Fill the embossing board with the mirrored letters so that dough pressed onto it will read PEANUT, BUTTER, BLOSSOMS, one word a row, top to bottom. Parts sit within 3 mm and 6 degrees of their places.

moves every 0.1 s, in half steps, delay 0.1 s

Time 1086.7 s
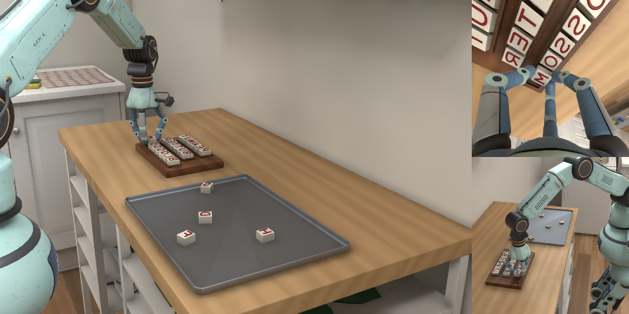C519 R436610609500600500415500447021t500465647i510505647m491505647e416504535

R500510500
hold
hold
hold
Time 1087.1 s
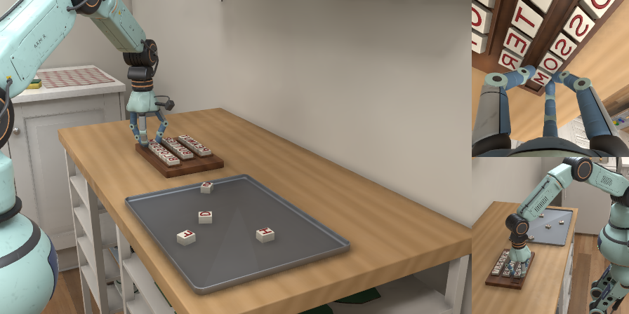C519 R436612609500600500415500447021t500465647i510505647m491505647e416506536

Rt500494500i503501500m497501500
hold
Rt500493500m497502500
Ri503502500m498502500
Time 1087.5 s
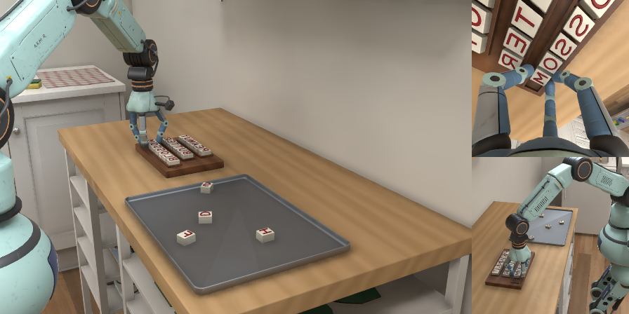C519 R436612609500600500415500447026t500460647i511506647m490505647e416505536

Rt500499500m499501500
Rt500502500i501501500
Rt500502500
Rm499501500
hold
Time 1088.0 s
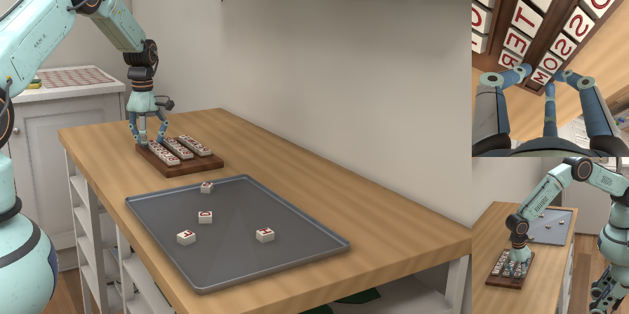C519 R436612609500600500415500447031t500459647i513507647m487507647e416505536

hold
R498486501
R499470498500502500500
R502462492500514500500
R507464486500528500500
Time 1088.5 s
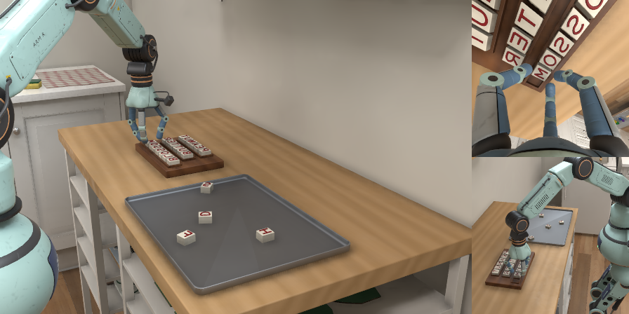C519 R436608608500600500414500449032t500459647i513507647m487507647e416504535

R513478480498544501500
R518492472498558501500
R522500467500570500500
R522500464499578498500
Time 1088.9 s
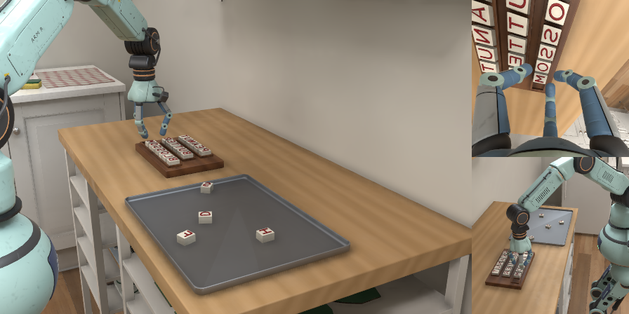C519 R440604602500600501400500491032t500459647i513507647m487507647e417498530

R521500463497580499500
R524500463498580501500
R524500463500578500500
R524500463499578498500
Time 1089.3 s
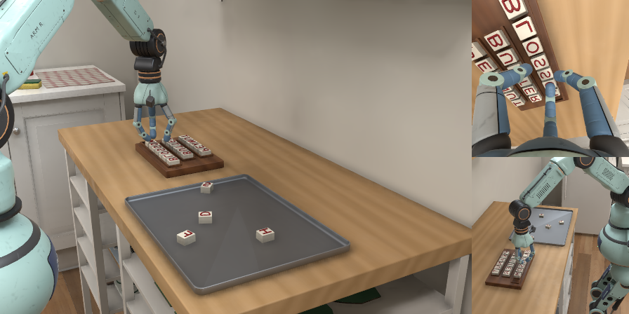C519 R444604595500600500410500544032t500459647i513507647m487507647e419495526

R524500463499578498500
R524500463498580501500
R524500463498580501500
R522500464499578498500
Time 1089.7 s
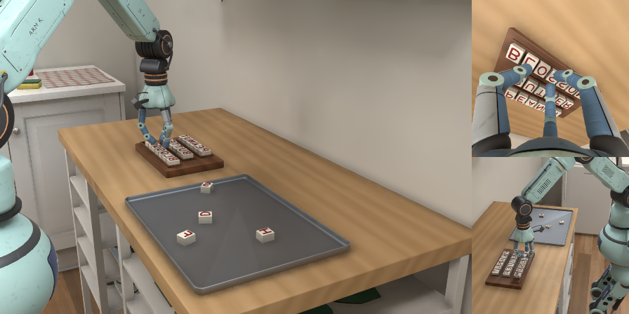C519 R450604586499600500458500591032t500459647i513507647m487507647e422490521

R524500463499580498500
R522500464500580500500
R524500463500580500500
R524500463498578501500
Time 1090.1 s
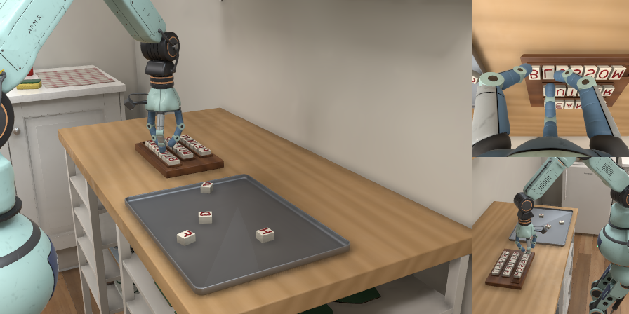C519 R455604579500600501510499599032t500459647i513507647m487507647e424488517

R524500463497578499500
R521500463499580498500
R522498464500580500500
R522500464500578500500
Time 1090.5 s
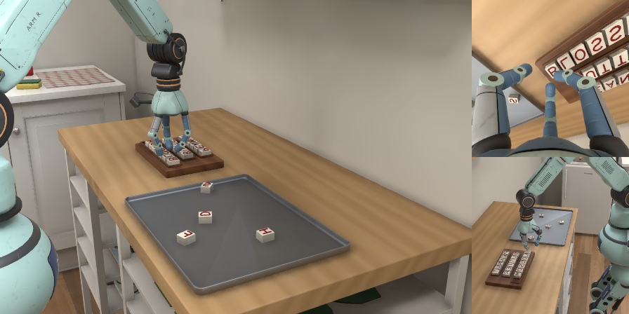C519 R460604569500600500571500570032t500459647i513507647m487507647e426485512

R524500463499578498500
R524500463497578499500
R523500462498580501500
R523500462500580500500
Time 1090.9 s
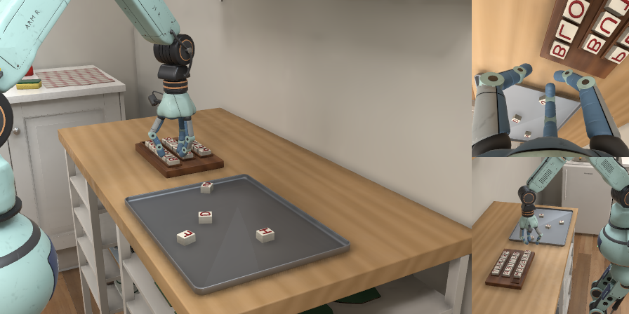C519 R466604561499600500599501516032t500459647i513507647m487507647e429483508

R524500463499578498500
R522500464499578498500
R523500466499578498500
R524500463498580501500
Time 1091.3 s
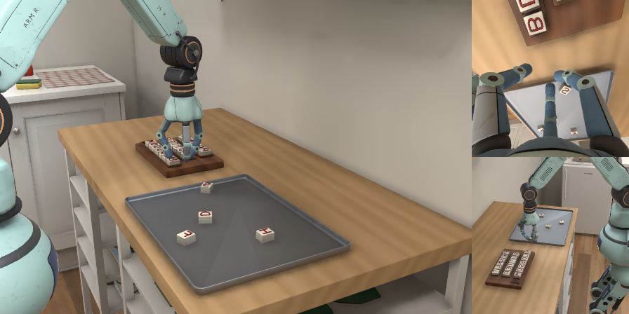C519 R470604554500600500593500464032t500459647i513507647m487507647e430482504

R523504462498580501500
R522508464499578498500
R522510464499580498500
R524512463500580500500
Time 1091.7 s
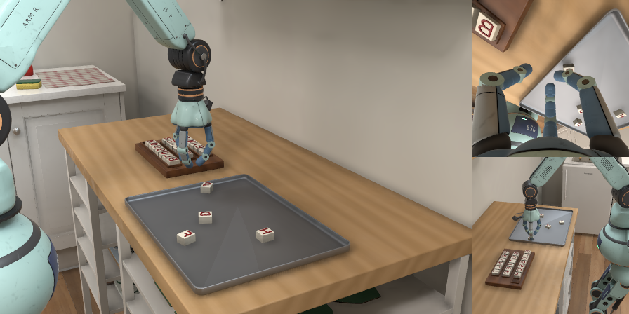C519 R476605545500600500550500413032t500459647i513507647m487507647e433481500

R524514463500578500500
R520516465499574498500
R518516472497562499500
R514516477498550501500
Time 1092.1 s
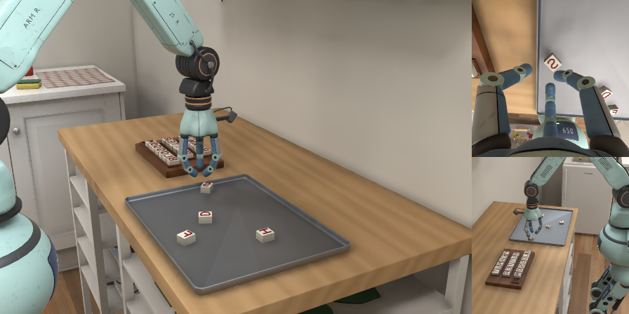C519 R480608538500600500502500400032t500459647i513507647m487507647e436482498

R509512485500534500500
R506508491499518498500
R502508496499508498500
R502508499
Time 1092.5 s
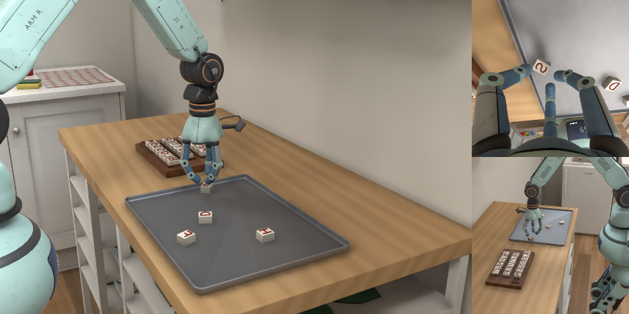C519 R482611535500600500479500402032t500459647i513507647m487507647e438483498

R500504500500500500500
R500502500
hold
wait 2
R502508503
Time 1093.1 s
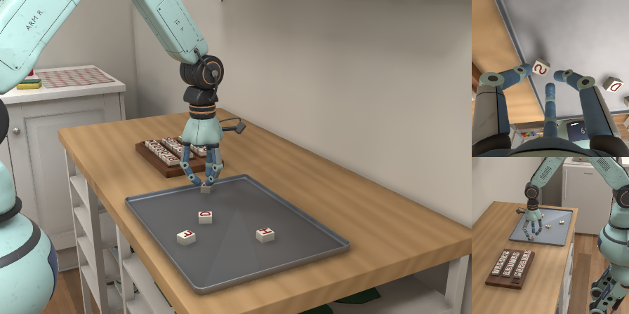C519 R482612535500600500479500402032t500459647i513507647m487507647e438483498

R503518508500502500500
R502522506
R501520502
R500514500
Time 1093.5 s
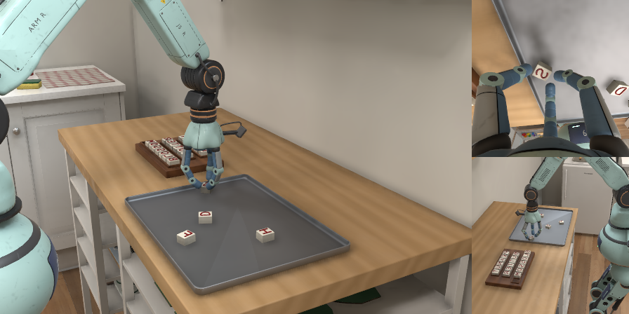C519 R483615536500600500478500402032t500459647i513507647m487507647e440486500

R499510498
hold
hold
hold
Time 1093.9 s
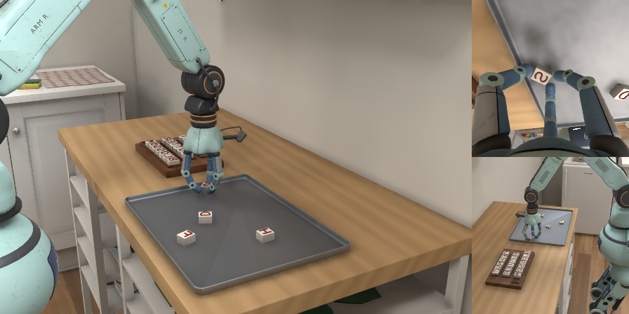C519 R483617536500600500478500402032t500459647i513507647m487507647e441487500

Rt500506500i497499500m503499500
hold
Rt500506500m503498500
Ri497498500m503498500
Rt500504499i497498499
Rt500505499i496497499m504497499
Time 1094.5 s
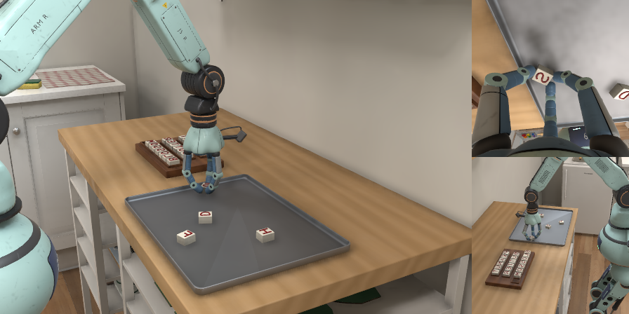C519 R483617536500600500478500402024t500464647i511506648m490506647e441487500

Rt500506498i496497498m504496497
Rt500507498i496496498m504495497
Rt500508498i496496497
Ri497495497m502494497
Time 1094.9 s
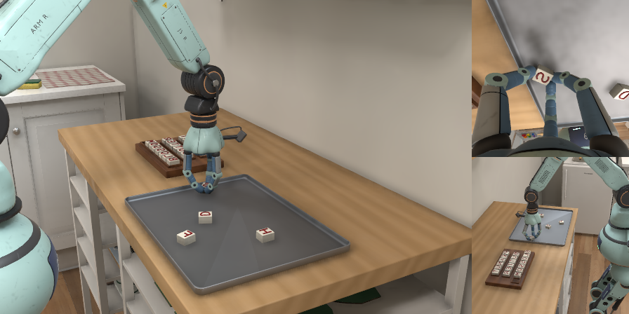C519 R483617536500600500478500402020t500466647i508506647m492506647e441487500

Rm501494498
hold
R500498500
R500486500
